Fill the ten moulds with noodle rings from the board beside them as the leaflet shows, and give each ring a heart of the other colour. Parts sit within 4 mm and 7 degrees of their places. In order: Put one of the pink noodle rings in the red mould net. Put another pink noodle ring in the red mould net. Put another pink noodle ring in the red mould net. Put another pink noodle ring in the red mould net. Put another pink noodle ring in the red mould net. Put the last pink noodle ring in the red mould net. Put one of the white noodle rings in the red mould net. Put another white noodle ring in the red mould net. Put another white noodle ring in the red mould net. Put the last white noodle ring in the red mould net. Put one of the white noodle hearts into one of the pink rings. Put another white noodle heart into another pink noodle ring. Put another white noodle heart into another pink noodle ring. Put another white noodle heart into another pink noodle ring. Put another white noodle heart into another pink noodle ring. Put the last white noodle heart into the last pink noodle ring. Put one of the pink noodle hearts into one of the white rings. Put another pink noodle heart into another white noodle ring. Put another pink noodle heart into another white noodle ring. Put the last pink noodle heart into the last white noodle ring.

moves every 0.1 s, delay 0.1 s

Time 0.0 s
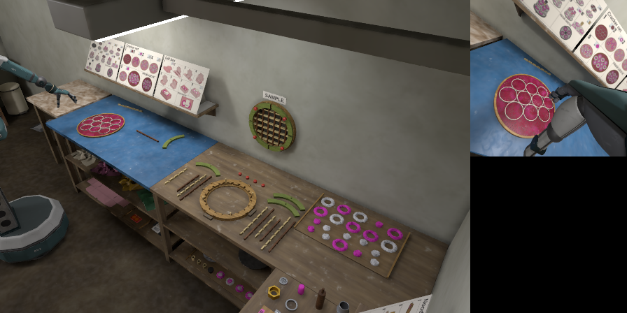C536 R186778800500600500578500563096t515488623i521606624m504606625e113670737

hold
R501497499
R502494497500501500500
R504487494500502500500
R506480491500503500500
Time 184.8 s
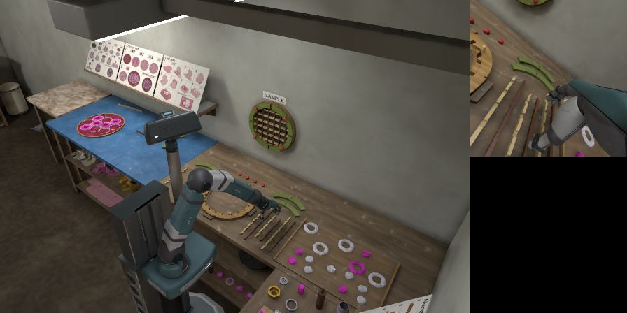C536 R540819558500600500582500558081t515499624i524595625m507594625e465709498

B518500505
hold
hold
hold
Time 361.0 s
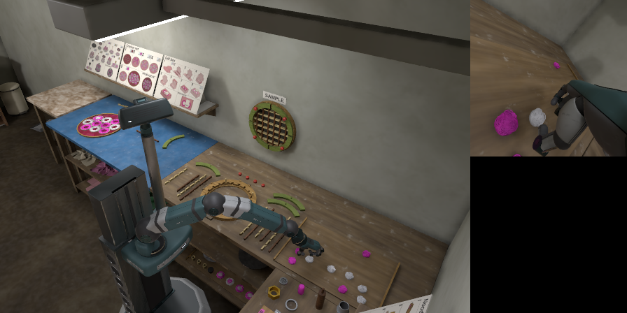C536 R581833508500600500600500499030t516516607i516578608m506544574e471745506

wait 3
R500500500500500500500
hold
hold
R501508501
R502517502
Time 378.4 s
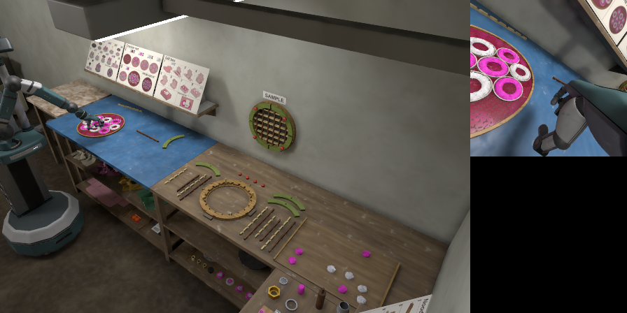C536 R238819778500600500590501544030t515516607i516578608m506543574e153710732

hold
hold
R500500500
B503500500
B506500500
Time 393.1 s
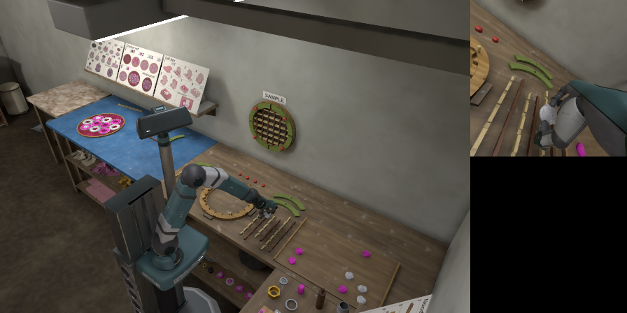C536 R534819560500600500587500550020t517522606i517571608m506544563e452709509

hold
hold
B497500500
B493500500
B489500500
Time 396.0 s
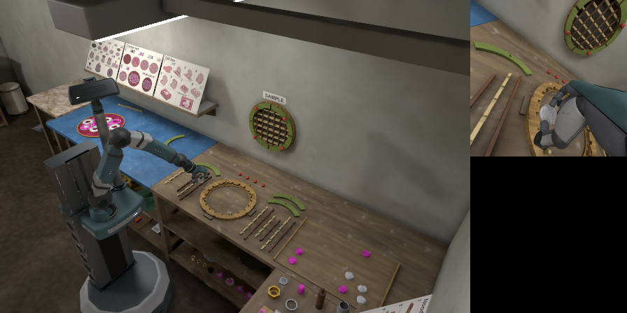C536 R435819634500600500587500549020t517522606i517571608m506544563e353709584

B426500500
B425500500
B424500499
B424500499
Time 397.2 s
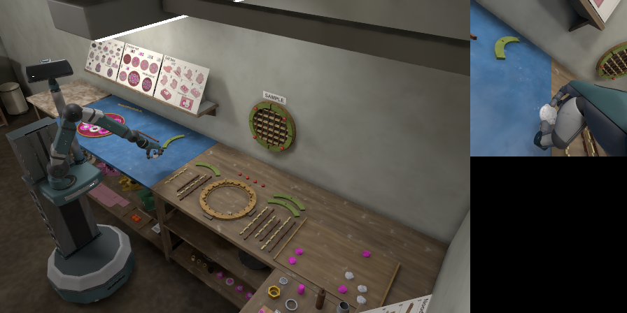C536 R357819694500600500587500549020t517522606i517571608m506544563e275709644

B428500499
B430500499
B431500500
B432500500
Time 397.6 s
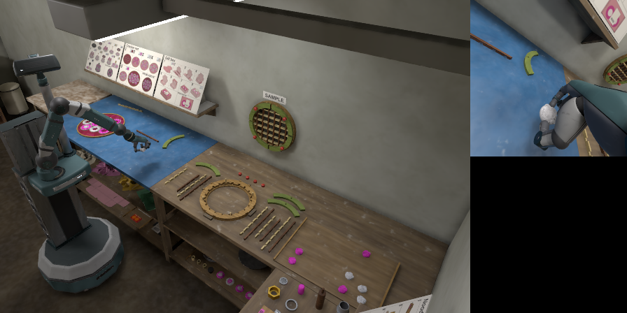C536 R333819713500600500587500549020t517522606i517571608m506544563e250709663

B434500499
B436500499
B438500499
B440500500
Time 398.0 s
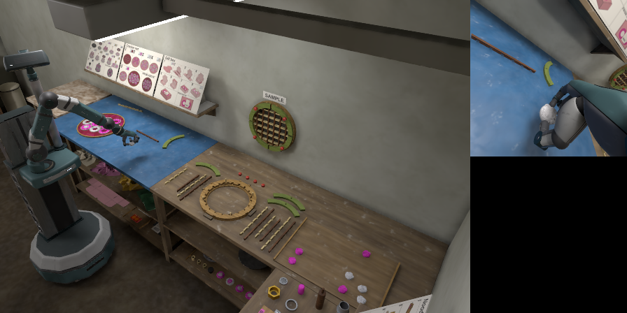C536 R311819730500600500587500549020t517522606i517571608m506544563e228709680

B442500500
B445500500
B448500499
B451500499
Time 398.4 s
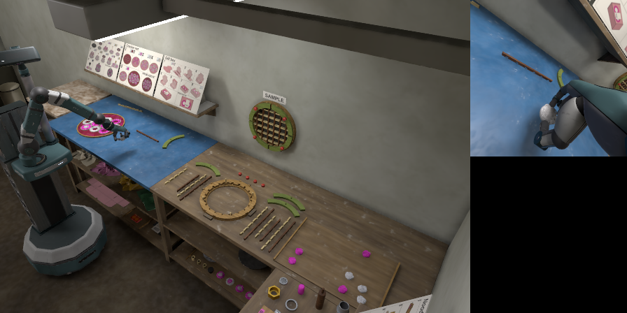C536 R290819746500600500587500548020t517522606i517571608m506544563e209709695

B453500499
B456500500
B459500500
B462500500
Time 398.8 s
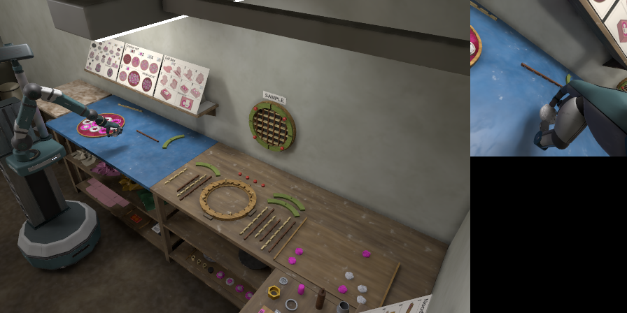C536 R275819758500600500588500548020t517522606i517571608m506544563e194709707

B466500500
B469500500
B472500500
B476500499
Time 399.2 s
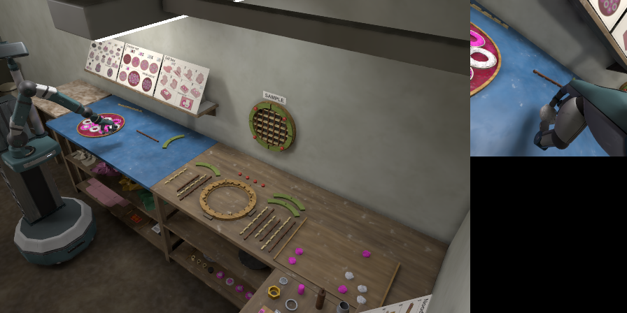C536 R266819765500600500588500548020t517522606i517571608m506544563e183709715

B480500499
B483500500
B486500500
B490500500
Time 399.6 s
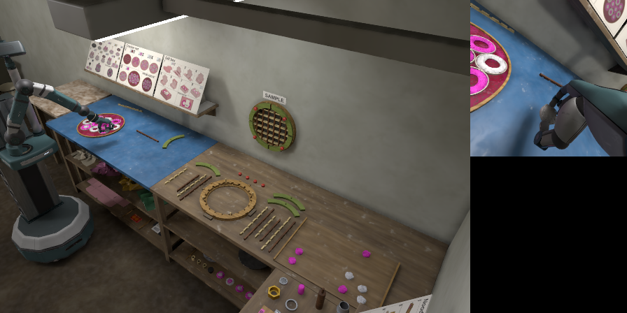C536 R260819770500600500588500548020t517522606i517571608m506544563e177709720

B494500500
hold
hold
hold
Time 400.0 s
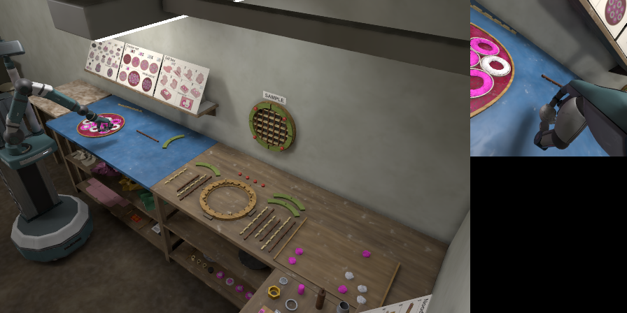C536 R258819770500600500588500548020t517522606i517571608m506544563e176709721

R497500504500499500500
R493501509500498500500
R489502516500496500500
R484504524500494500500
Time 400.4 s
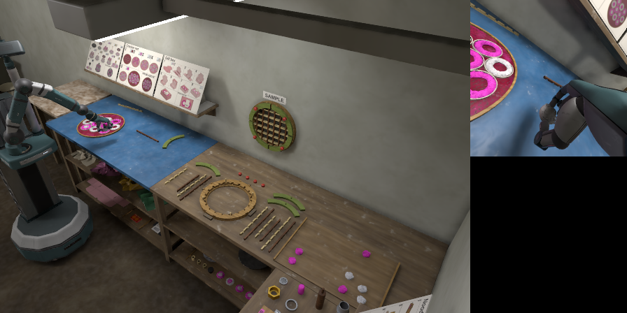C536 R256819774500600500586500551020t517522606i517571608m506544563e175709722

R478505532500492500500
R473505538500490500500
R470506542500489500500t499505498i501494498m500501500
R470507544501489500500
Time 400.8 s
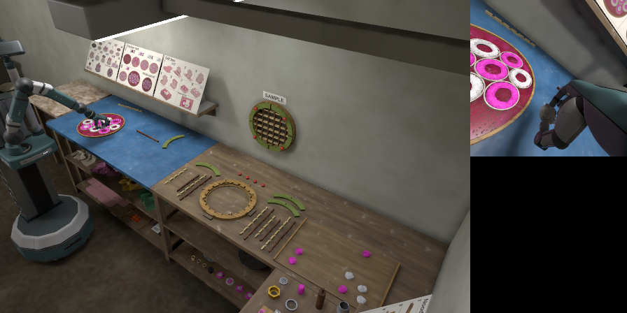C536 R244822791500600499577500564020t516523606i517571608m506545563e173710727

R470507544501490500500
R469506544501490500500
R469505545500489500500
R469506544500489500500
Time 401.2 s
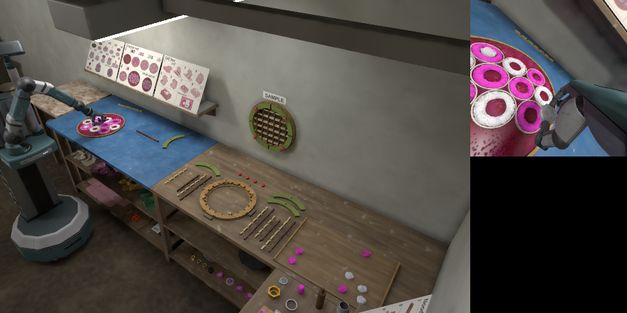C536 R231825809500600499565500576021t516523606i517571608m506545563e172713735

R469507544501490500500
R469507543501491501500
R470508541500491501500
R473509538500492500500
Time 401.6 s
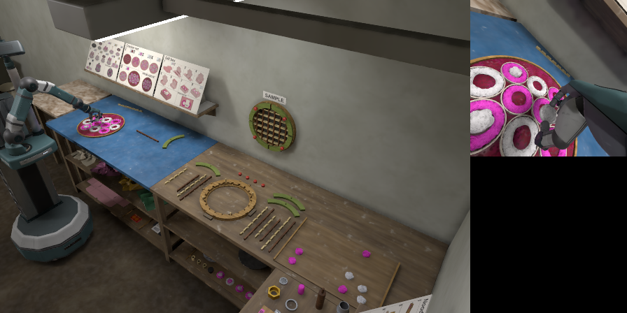C536 R220828825500600499555501583021t516523606i517571608m506545563e170717744

R477509531501493500500
R482509524501495500500
R488508516501497500500
R493507509
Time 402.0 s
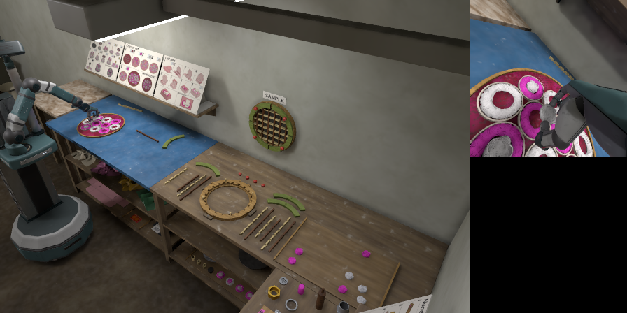C536 R212832835500600500549500587021t516523606i517571608m506545563e169721751

R496504503
R498501501
hold
R500500500
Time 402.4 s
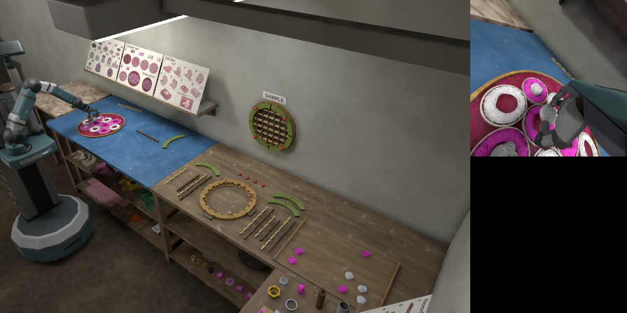C536 R211833836500600500549500587021t516523606i517571608m506545563e169721752

hold
R502505499
R504509498
R505512498500501500500
R504512498
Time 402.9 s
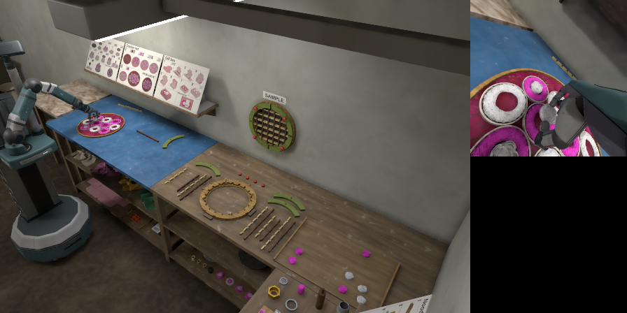C536 R212835836500600500549500587021t516523606i517571608m506545563e170723753

R503511499
R502508500
R501505500
R500503499
